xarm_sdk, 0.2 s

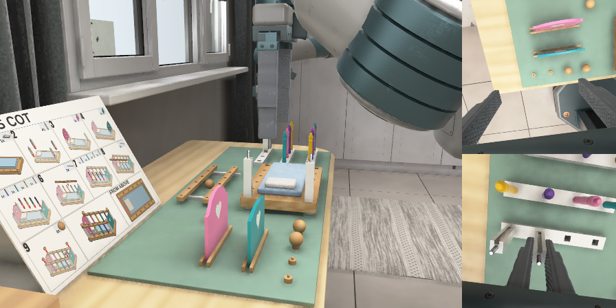R 587 -419 92, 0 0 -100, -1 100 0, 17. L 439 353 264, 0 0 -100, 0 -100 0, 128. Base. Camera 343 985 374, 25 -94 -24, -97 -25 0
right.set_servo_cartesian([587.2, -419.3, 92.2, -180.0, -0.2, -179.7])
right.set_gripper_position(116)
left.set_servo_cartesian([438.7, 352.7, 264.0, 180.0, 0.1, 0.0])
left.set_gripper_position(850)
base.move(0.0, 0.0, 0.0)

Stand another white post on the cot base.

right.set_servo_cartesian([586.7, -417.8, 152.1, -179.9, -0.3, -179.6])
right.set_gripper_position(0)
left.set_servo_cartesian([438.4, 352.9, 264.1, 179.9, 0.1, 0.0])
base.move(0.0, 0.1, 0.0)
